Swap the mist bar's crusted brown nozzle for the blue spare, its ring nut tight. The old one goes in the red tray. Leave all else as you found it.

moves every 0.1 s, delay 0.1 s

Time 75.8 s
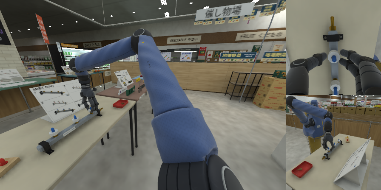C521 R395596418500600500594500466037t500469676i515529677m485529678e499481385

R500498497500452500500e497503502
R500499497500452500500e497503502
R501499498500452500500e498503501
R501498498500455500500e498503501
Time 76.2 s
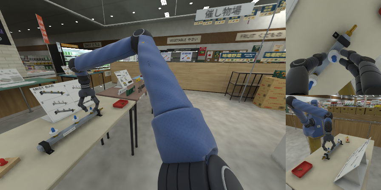C521 R395596418500600500593500536037t500469676i515529677m485529678e499482385

R501498498501472500500
R500498498501490500500
hold
hold
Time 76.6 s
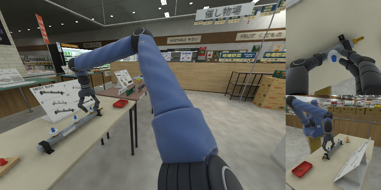C521 R395596417500600500576499565037t500469676i515529677m485529678e499481385

R500498499t500504500i500497500m500497500e500508506
R500498499499501501500m500496500e501511509
R501499500499502501500t500504500i500497500e500509507
R500498499500504500500t500504500i500496500m500496500e498506504
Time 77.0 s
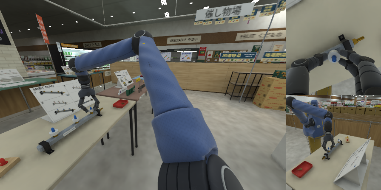C521 R395596418500600499576501565032t500472676i515527677m485526678e500483387

R500498498500506500500t500499500m500497500
R500498499500510500500t500499500i500497500
R500499500500518500500t500507498i500496499m500496499
R500499499500527500500t500517495i500492498m500491497
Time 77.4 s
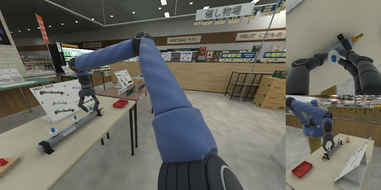C521 R395596418500600499584501555030t500472677i515524678m485524678e501484388

R500499499500538500500t500523492i500487496m500485495
R501498499500546500500t500520492e499513508
R501498499500550500500i500486496m500484495
R501498499500550500500t500518493i500488496m500485495
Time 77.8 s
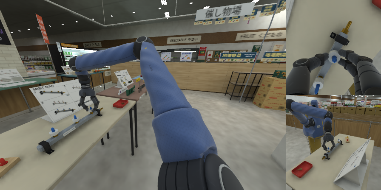C521 R395596418500600500600500498026t500475676i515523677m485524678e502488391

R501498499500550500500t500517494m500486496
R501498499500551500500i500489497e499513508
R501498499500550500500t500516494m500487496
R501498499500549500500i500490497
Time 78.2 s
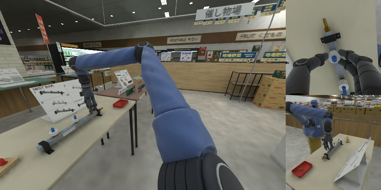C521 R395596418500600500572500430026t500475676i515523677m485524678e503494394

R501498499500549500500t500515495e498512506
R501498499500548500500
R501498498500548500500e499511506
R500499498500548500500i500490497m500488496
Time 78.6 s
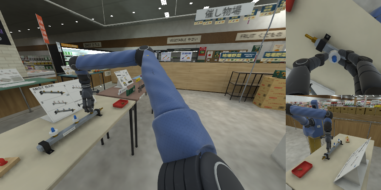C521 R396596418500600500507500400026t500475676i515524678m485524678e503498397

R500499499500549500500t500514495e498510505
R500498499500548500500i500491497
R500498498500548500500e499507503
R500499499500548500500e499503501
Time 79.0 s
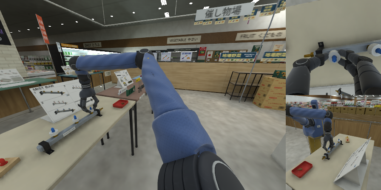C521 R396596418500600500440500420026t500475676i515524678m485524678e503502399

R500498499500548500500e499503501
R500498499500548500500e499503501
R500499499500549500500e499501500
R500498499500549500500e499501500
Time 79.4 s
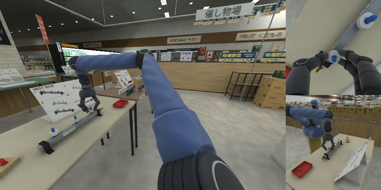C521 R396596418501600500402501480026t500475676i515524678m485524678e503502399

R500498499500548500500e499502501
R500499499500548500500e499502501
R500498499500548500500e499502501
R500498500501549500500e499503501
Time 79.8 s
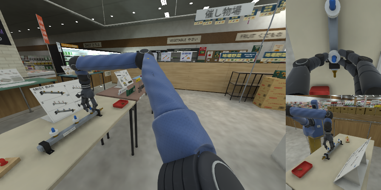C521 R396597417501600499413501550026t500475676i515524677m485524678e503502399

R500498500501545500500e499503501
R500498500500528500500
hold
R501498500500502501500t500516494i500490497m500488496
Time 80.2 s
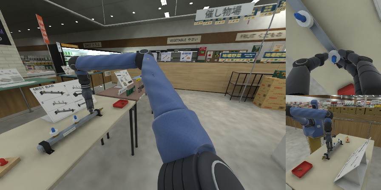C521 R396597417501600499450501586026t500475676i515523677m485523678e503503399

hold
hold
R501498500501498500500t500512496i500493498m500491497e497496497
R501498500501497500500t500504499i500498499m500497499e497492495
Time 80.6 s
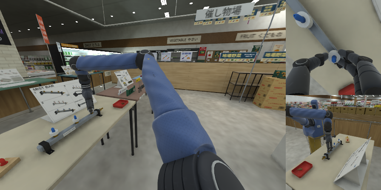C521 R396597417500600499450501587026t500475676i515523677m485523677e503503400

R501498500500494500500t500499500i500501500m500501500
R501498500500490500500t500498500i500502500m500502500
R501499500501481500500t500497500i500503500m500503500
R501498499501471500500t500497500i500503500m500504500e497495497
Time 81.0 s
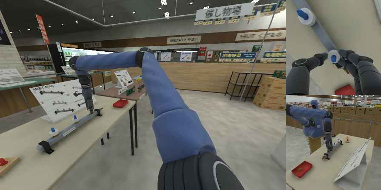C521 R396596418500600499441501580030t500472677i515525678m485525678e503500398

R501498499500461500500i500503500
R500497499500454500500e497492495
R500499499501452500500m500501500
R501498499501452500500i500501500m500501500
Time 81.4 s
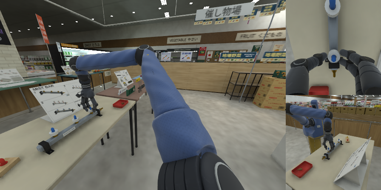C521 R396597418500600500406500533036t500470677i515528678m485528678e503497396

R501498500500451500500e497492495
R501498500500451500500
R500498499501450500500e495490493
R499498499501450500500
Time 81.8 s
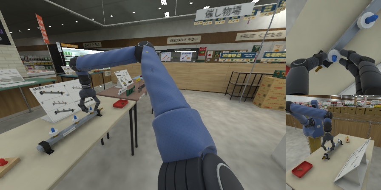C521 R396597418500600500408500461037t500469677i515529678m485529678e503493394

R499498499500449500500e494490492
R500499499500450500500
R500498499501449500500e495489491
R500498499501450500500
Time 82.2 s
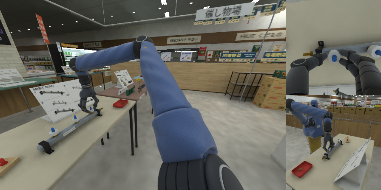C521 R396597418500600500460500409037t500469677i515529678m485529678e501488390

R499498499501450500500e494489491
R499498498500450500500
R500498498500451500500e496497497
R500498498500452500500e499503502
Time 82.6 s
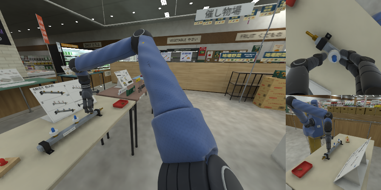C521 R395597418500600500533500406037t500469677i515529678m485529678e500482386

R500498499500452500500e499504503
R500498498501452500500e498503502
R500498498501452500500e498503501
R500498498500452500500e498503501
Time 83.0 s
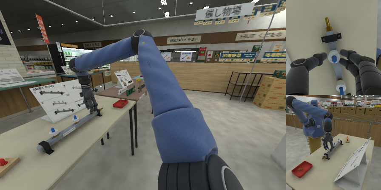C521 R395597418500600500587500451037t500469677i515529678m485529678e500482386

R500498498500452500500e498503502
R500499498500452500500e498503502
R500499497500451500500e498503501
R501498498500452500500e498503501
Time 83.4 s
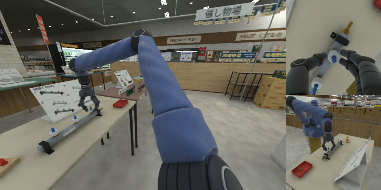C521 R395597418500600500598500521037t500469677i515529678m485529678e500482386

R501498498500456500500e499503502
R500498498500474500500
R500498498500491500500
hold
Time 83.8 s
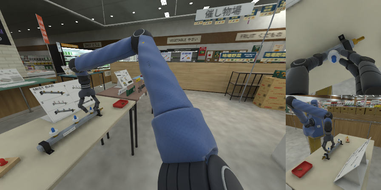C521 R395597418500600499576500565037t500469677i515529678m485529678e499482386

hold
R500499499501501500500t500505500i500496500m500496500e500507505
R500499499501502501500e501510507
R501499499501503500500t500505500i500496500m500496500e501508506
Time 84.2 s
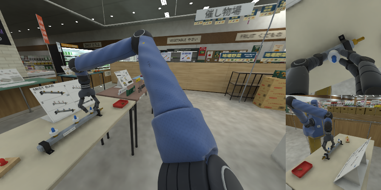C521 R395597418500600500576500565033t500472677i515527678m485528678e500482386

R501498499501503500500t500501500i500496500m500496500
R500498498500506500500t500505498i500498499m500498499
R500499498500510500500t500512496i500494498m500494498
R500499499500518500500t500515494i500491497m500491497
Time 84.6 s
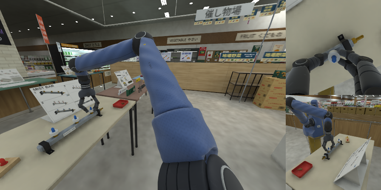C521 R395597418500600500581500559028t500474677i515525678m485524678e501484388

R500498499500527500500t500514495
R501498500500538500500t500515495i500489497m500490497
R501498500500546500500t500518493i500486496m500488496e499513508
R501498500500550500500t500520493i500485496m500486496
